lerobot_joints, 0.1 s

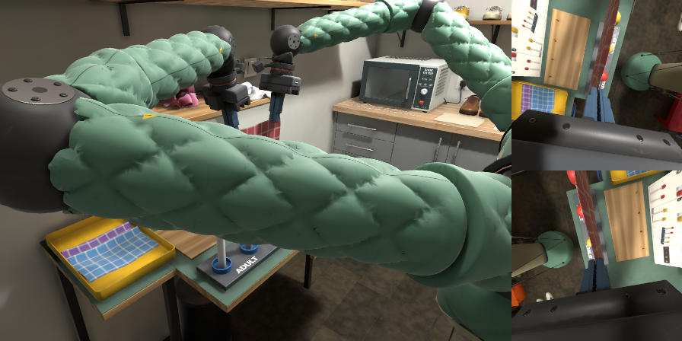R joints 126 33 -112 110 -58 68 -24, 687 -15 387, 0 22 -98, 100 2 0, 3. L joints 113 49 -96 114 -67 83 -25, 685 154 389, 0 -23 -97, -100 -2 0, 3. Torso joints 657. Base. Camera 112 712 645, 60 -68 -42, -75 -66 0
{"right_j1.pos": 125.6, "right_j2.pos": 33.4, "right_j3.pos": -112.3, "right_j4.pos": 110.1, "right_j5.pos": -57.8, "right_j6.pos": 67.7, "right_j7.pos": -24.0, "right_grip.pos": 2, "left_j1.pos": 112.5, "left_j2.pos": 49.4, "left_j3.pos": -95.9, "left_j4.pos": 113.7, "left_j5.pos": -67.2, "left_j6.pos": 82.5, "left_j7.pos": -25.0, "left_grip.pos": 2, "t1.pos": 657.3, "forward.pos": 0.0, "left.pos": 0.0, "turn_left.pos": 0.0}

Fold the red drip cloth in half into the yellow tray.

{"right_j1.pos": 125.6, "right_j2.pos": 33.4, "right_j3.pos": -112.3, "right_j4.pos": 110.1, "right_j5.pos": -57.8, "right_j6.pos": 67.7, "right_j7.pos": -24.0, "right_grip.pos": 5, "left_j1.pos": 112.6, "left_j2.pos": 49.4, "left_j3.pos": -95.9, "left_j4.pos": 113.7, "left_j5.pos": -67.2, "left_j6.pos": 82.6, "left_j7.pos": -25.0, "left_grip.pos": 5, "t1.pos": 657.4, "forward.pos": -0.8, "left.pos": 49.8, "turn_left.pos": 0.1}
